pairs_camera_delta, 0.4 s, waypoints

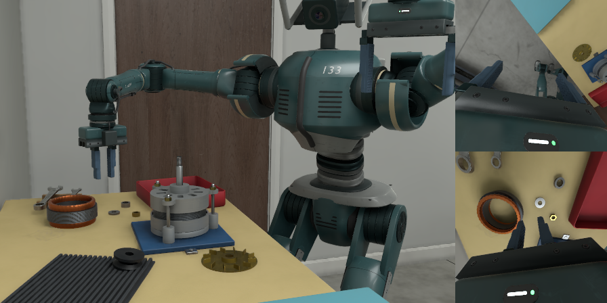R -315 56 1266, -1 99 16, 76 -10 64, 27. L 266 -98 743, -1 99 17, -78 -11 61, 110. Base. Camera 381, 1 -99 -17

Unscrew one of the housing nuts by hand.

R: position x=+106 y=-11 z=-128 rotation rx=+0.4 ry=-23.9 rz=-4.1 | L: position x=+0 y=+0 z=+0 | base forward=+0 left=+0 turn_left=+0.0
